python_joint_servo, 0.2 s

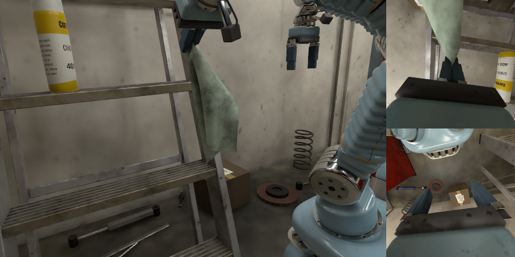R joints -68 24 -15 60 -6 113 52, 306 61 779, 0 0 -100, 0 100 0, 94. L joints 15 -30 -26 77 16 80 -54, 241 524 844, 83 -4 -55, 6 100 2, 6. Torso joints 74. Camera -249 760 794, 87 -42 -26, -45 -89 -5
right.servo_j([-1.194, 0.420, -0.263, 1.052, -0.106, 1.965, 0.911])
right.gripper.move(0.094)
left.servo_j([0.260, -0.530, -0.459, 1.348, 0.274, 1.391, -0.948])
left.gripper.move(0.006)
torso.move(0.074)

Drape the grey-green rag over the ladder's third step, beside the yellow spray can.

right.servo_j([-1.194, 0.421, -0.264, 1.050, -0.105, 1.967, 0.910])
left.servo_j([0.157, -0.373, -0.614, 1.146, 0.361, 1.391, -0.951])
left.gripper.move(0.000)
